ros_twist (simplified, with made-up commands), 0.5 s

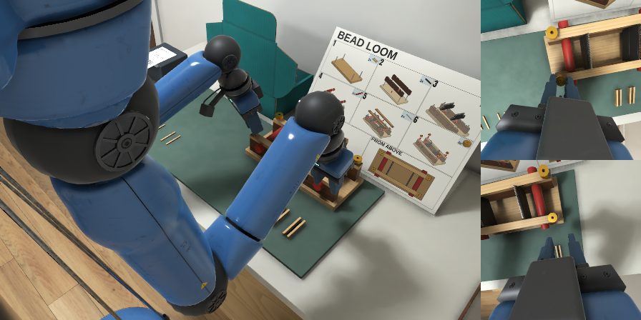R 505 -215 132, 33 0 -95, 0 -100 0, 30. L 555 35 110, 31 -12 -94, -36 -93 0, 20. Base. Camera -16 -481 734, 51 51 -69, 70 -72 -1

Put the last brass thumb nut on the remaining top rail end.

right_twist: {linear: {x: 0.000, y: 0.000, z: 0.000}, angular: {x: 0.00, y: 0.00, z: 0.00}}
right_gripper: {position: 0.030}
left_twist: {linear: {x: 0.001, y: -0.002, z: -0.018}, angular: {x: 0.00, y: 0.00, z: 0.00}}
left_gripper: {position: 0.000}
cmd_vel: {linear: {x: 0.000, y: 0.000}, angular: {z: 0.000}}
